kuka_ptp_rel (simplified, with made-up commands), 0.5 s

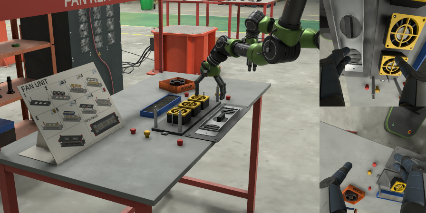R joints 11 -11 116 -32 -80 -127, 410 -345 177, 0 0 -100, -42 91 0, 97, tips 0 -58 146, 12 56 147, -12 57 147. L joints -38 11 78 -28 -58 -133, 507 -56 97, 1 0 -100, 100 1 1, 103, tips 0 61 145, 12 -59 147, -12 -60 147. Torso joints 836. Base. Camera -132 1615 647, 45 -83 -32, -88 -47 -1

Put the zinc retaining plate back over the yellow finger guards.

R: PTP_REL {A1 0.00, A2 0.25, A3 -0.33, A4 0.00, A5 0.00, A6 0.00}
R: GRIP(98.2)
L: PTP_REL {A1 -0.68, A2 -9.06, A3 4.22, A4 -1.77, A5 3.84, A6 3.43}
L: GRIP(103.9)
